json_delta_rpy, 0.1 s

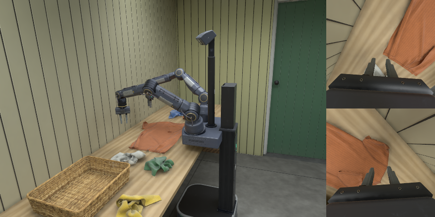R 632 -242 1011, 6 -6 -100, 71 -70 9, 38. L 611 248 1012, 0 0 -100, -87 -50 0, 30. Base. Camera -414 1718 1612, 40 -87 -28, -91 -40 -5

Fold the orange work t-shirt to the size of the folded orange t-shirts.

{"right": {"position": {"x": 3.9, "y": -0.5, "z": -6.7}, "rotation": {"roll": 0.0, "pitch": 0.0, "yaw": 2.0}}, "left": {"position": {"x": -2.7, "y": 0.2, "z": -6.7}, "rotation": {"roll": 0.0, "pitch": 0.0, "yaw": -1.5}}}
